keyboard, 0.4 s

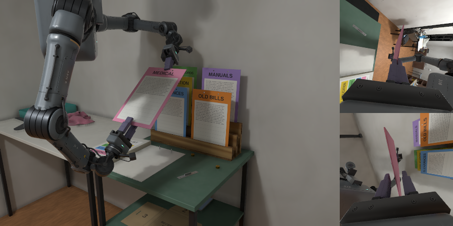R -162 337 1085, 45 -63 63, 37 78 50, 32. L -11 138 1283, -16 58 -80, -36 -79 -50, 2. Base. Camera 595, 0 26 96, 100 1 0

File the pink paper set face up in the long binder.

R> d1 w1 x32 L> x2
